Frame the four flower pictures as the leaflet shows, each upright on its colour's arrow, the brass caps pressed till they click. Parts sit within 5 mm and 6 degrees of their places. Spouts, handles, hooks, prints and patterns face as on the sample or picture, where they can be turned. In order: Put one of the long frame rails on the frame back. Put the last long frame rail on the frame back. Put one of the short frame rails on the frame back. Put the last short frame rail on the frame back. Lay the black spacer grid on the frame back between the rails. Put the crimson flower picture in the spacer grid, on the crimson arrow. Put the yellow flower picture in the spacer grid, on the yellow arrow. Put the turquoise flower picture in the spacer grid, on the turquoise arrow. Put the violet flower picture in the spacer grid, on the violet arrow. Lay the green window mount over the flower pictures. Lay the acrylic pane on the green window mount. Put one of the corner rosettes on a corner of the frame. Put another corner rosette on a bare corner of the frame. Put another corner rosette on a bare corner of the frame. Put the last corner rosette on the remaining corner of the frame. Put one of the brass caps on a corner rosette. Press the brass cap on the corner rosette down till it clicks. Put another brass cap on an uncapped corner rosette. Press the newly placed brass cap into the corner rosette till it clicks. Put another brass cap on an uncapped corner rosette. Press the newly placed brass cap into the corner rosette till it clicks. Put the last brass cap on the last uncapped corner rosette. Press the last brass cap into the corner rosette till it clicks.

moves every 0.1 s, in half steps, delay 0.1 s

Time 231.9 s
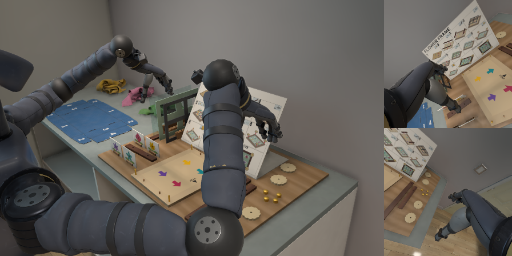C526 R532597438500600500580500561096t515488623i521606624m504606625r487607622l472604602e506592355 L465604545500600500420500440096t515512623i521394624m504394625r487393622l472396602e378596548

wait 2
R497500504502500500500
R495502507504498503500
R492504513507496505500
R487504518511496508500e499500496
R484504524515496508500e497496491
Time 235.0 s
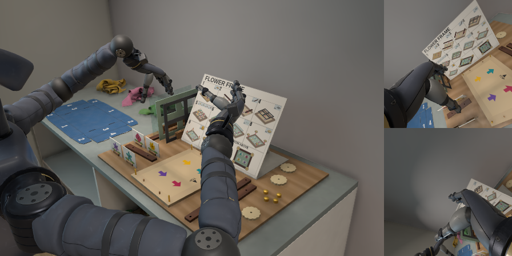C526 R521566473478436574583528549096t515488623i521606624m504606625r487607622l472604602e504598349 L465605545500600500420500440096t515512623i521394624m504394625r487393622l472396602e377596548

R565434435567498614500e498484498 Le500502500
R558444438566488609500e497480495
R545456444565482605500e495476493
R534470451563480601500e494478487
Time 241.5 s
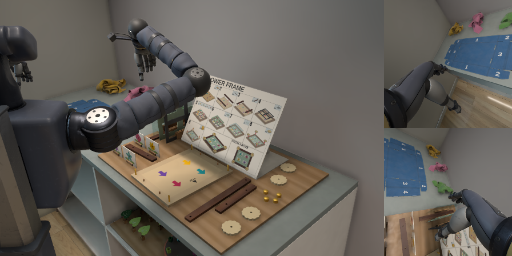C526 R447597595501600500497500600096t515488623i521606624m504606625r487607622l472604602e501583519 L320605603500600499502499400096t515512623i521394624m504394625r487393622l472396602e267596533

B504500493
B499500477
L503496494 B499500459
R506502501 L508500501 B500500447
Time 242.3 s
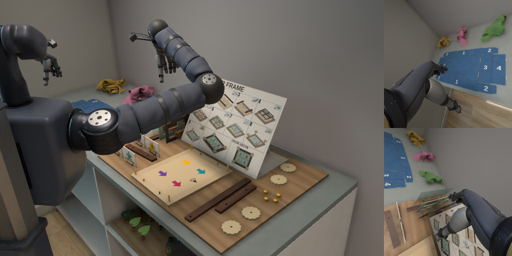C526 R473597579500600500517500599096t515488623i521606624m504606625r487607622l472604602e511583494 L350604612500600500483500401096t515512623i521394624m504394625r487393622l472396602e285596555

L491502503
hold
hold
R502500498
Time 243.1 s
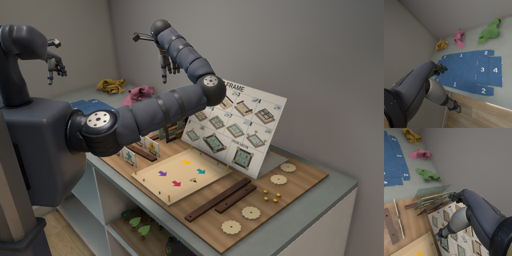C526 R473597579500600500517500598096t515488623i521606624m504606625r487607622l472604602e511583494 L351604612500600500482500402096t515512623i521394624m504394625r487393622l472396602e284596555

Rr500497501
Ri501500500m501500500r500476499l501488505
Ri502500500m502500500r501442481l504457504
Ri502500500r502442455l507438480
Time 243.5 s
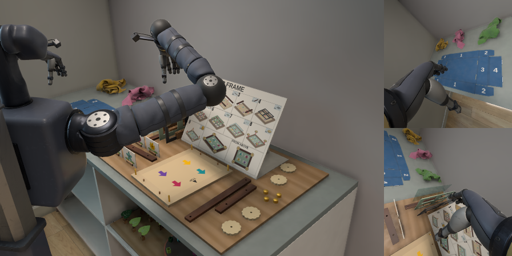C526 R473597579500600500517500598096t515488623i522605624m505606625r487588622l473595606e511583494 L351604612500600500482500402096t515512623i521394624m504394625r487393622l472396602e284596555

Rr502466452l505453456
Rr501491470l502481458
Rr501499490l501499480
Rl500501493
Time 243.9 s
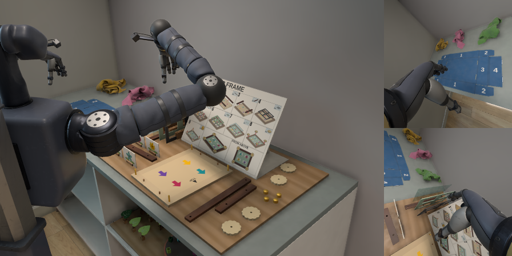C526 R473597579500600500517500598096t515488623i523606624m506606625r490540571l478538564e511583494 L351604612500600500482500402096t515512623i521394624m504394625r487393622l472396602e284596555

R501502496t500505501i500491501m500494500r500501495l501501496
R504510484500496500500t500512501i500485501m500488500
R511522467500492500500t500512501i501487500m500488500
R519538442500486500500t500513500i501489500m500488500
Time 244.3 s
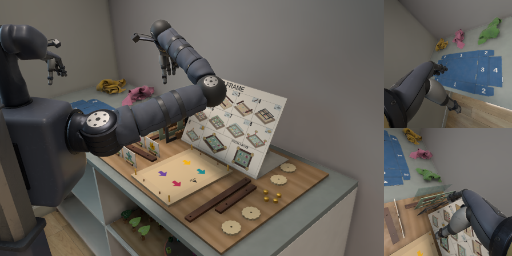C526 R474598577500600500515500599083t515497624i523593625m506597625r490540566l479539559e513585491 L350605612500600500482500402096t515512623i521394624m504394625r487393622l472396602e284596555

R524550423500480500500t500512500i500488500m500488500
R526556411500478500500t500512500i500488500m500488500
R526560409500476502500t500512500i500488500m500488500
R526560409500476502500t500511500i500495500m500488500
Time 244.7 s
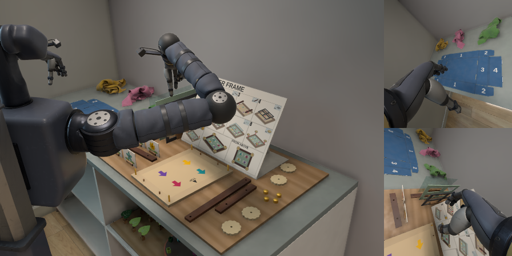C526 R479609560501600500501500600053t515512624i524578625m506582625r490540566l479539559e518593469 L351604612500600500482500402096t515512623i521394624m504394625r487393622l472396602e284596555

R528560409500478500500t500509500i500495500m500495500
R528560409498478500500t500502500i500497500m501495500
R528560409498476500500t500503500i500497500
R528560409500476500500t500504499i500498499m500496499e468524382 Le498500500
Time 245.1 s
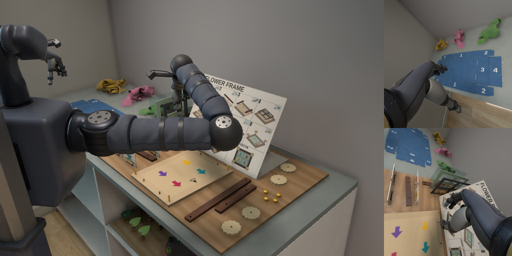C526 R485622541500600500484500599036t515520624i524572625m506573625r490540566l479539559e516598443 L351604612500600500482500402096t515512623i521394624m504394625r487393622l472396602e284596555

R526560409500476500500t500501500i500499500m500499500e459526384
R526560411500478502500t500501500e453524398
R528560411498478502500t500499500
R528558413498478500500
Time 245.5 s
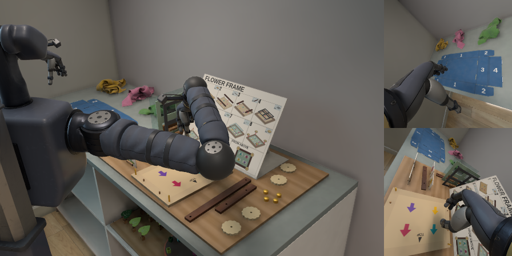C526 R491637519500600500466500594033t515523624i524570625m507571625r490540566l479539559e506603420 L351605612500600500482500402096t515512623i521394624m504394625r487393622l472396602e284596555

R527556415500478498500
R525556417500478500500e445520437
R525554419498478500500e449520448
R524552423500478500500e452520456
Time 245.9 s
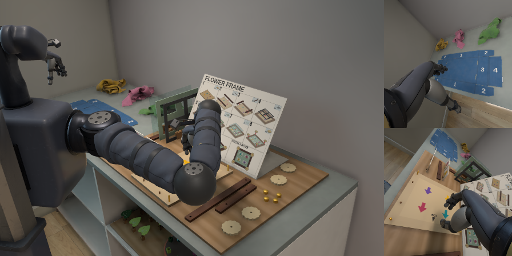C526 R496647504500600501453499588033t515522624i524570625m507571625r490540566l479539559e494607405 L351604612500600500482500402096t515512623i521394624m504394625r487393622l472396602e284596555

R524552423500480500500e453516460
R524550425498480500500e459512465
R524548425498480498500e462512472
R523548429500480498500
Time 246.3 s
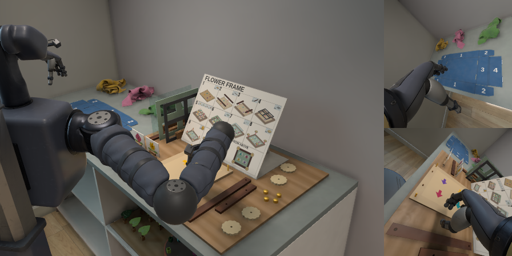C526 R502659485500600500439500579033t515522624i524570625m507571625r490540566l479539559e485611397 L351604612500600500482500402096t515512623i521394624m504394625r487393622l472396602e284596555

R520544436500484500500
R513532453498488500500
R509518471498492500500
R504508486
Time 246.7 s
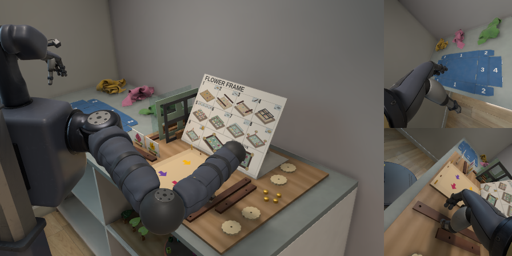C526 R504666475500600500432500574033t515522624i524570625m507571625r490540566l479539559e480612395 L351604612500600500482500402096t515512623i521394624m504394625r487393622l472396602e284596555

hold
hold
R497512504
R497526506
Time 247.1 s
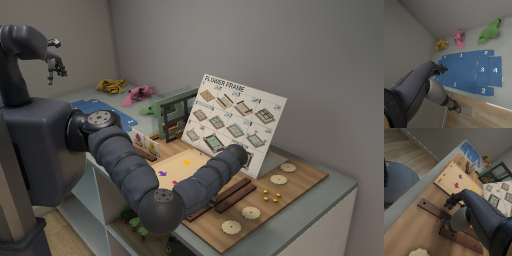C526 R505667474500600500432500573033t515522624i524570625m507571625r490540566l479539559e480612395 L351604612500600500482500402096t515512623i521394624m504394625r487393622l472396602e284596555

R497528504
R500524502e506494503
R500516500e506484501
R500510500e506484501
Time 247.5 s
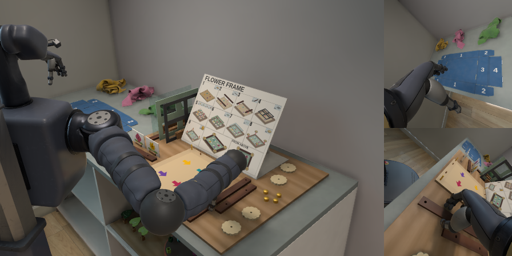C526 R504673475500600500432500573033t515522624i524570625m507571625r490540566l479539559e482611395 L351604612500600500482500402096t515512623i521394624m504394625r487393622l472396602e284596555

R500504500e504490501
Rt500501500i500501500
hold
Rt500504500i500496500m500496500
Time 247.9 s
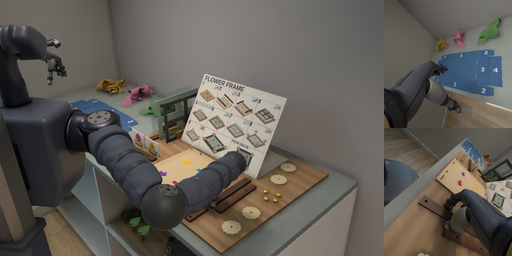C526 R504673475500600500432500573033t515522624i524570625m507571625r490540566l479539559e482609395 L350605612500600500482500402096t515512623i521394624m504394625r487393622l472396602e284596555

Rm500495500
Rt500505500i500495500
Ri500494500m500495500
Rt500505500m500495500
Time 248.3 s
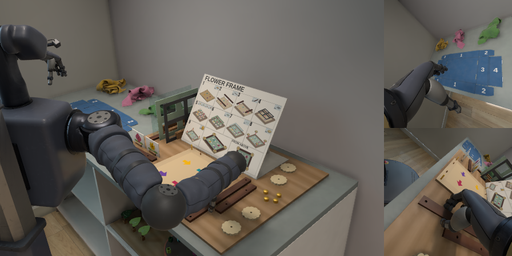C526 R504673475500600500432500573026t515525624i524568626m507565625r490540566l479539559e482609395 L350605612500600500482500402096t515512623i521394624m504394625r487393622l472396602e284596555

Rt500505500i500493499m500495500
Rt500499500i499492499m500500499
Ri499493500
Rt500510498i499495499m499494498r500500499
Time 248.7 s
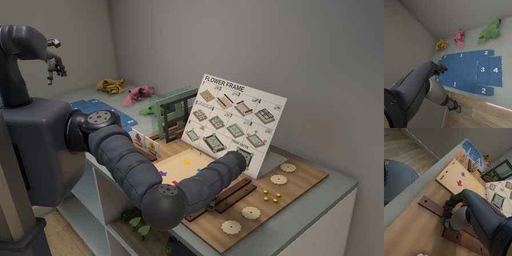C526 R504673475500600500432500573024t515524625i524563626m507564625r490540566l479539559e482609395 L350605612500600500482500402096t515512623i521394624m504394625r487393622l472396602e284596555

Rt502523494i498491497m499489497r500500497l500500498
Rt503530490i498487495m499486495
R502500498i498487495r500500497l501500497
R502492498t503528490i498486495m499485494r500500497
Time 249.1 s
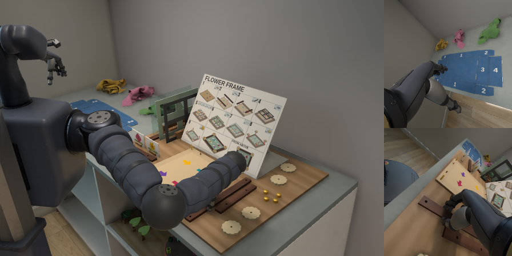C526 R504673475500600500432500573020t515527624i524563626m506563625r490540563l479539557e482609395 L350605612500600500482500402096t515512623i521394624m504394625r487393622l472396602e284596555

R500478500l501501498
R495464503r500500497l500500498
R479452515
R461448530500502500500r500501497l500500498
